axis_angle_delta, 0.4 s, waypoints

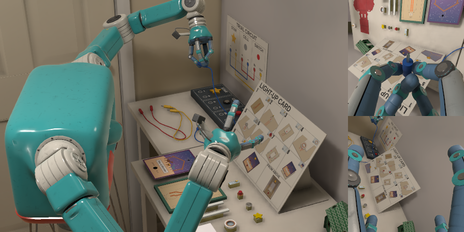R 438 -194 432, 32 94 -11, 94 -33 -12, 126, tips 0 -73 123, 72 0 123, 0 72 123, -72 0 123. L 417 413 336, 15 -62 -77, -90 24 -36, 0, tips 0 18 122, 13 0 124, 0 10 106, -9 0 122. Base. Camera 290 -1390 1159, 1 87 -50, 100 -2 -2

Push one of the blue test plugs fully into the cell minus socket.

right position: 0.0 0.0 0.0
left position: 0.2 8.7 -9.7; rotation: 0.79 -0.40 -0.46 24.8; thumb: 0.0 -0.3 -0.1; index: -0.2 0.0 -0.1; middle: 0.0 0.0 0.0; ring: 0.2 0.0 -0.1
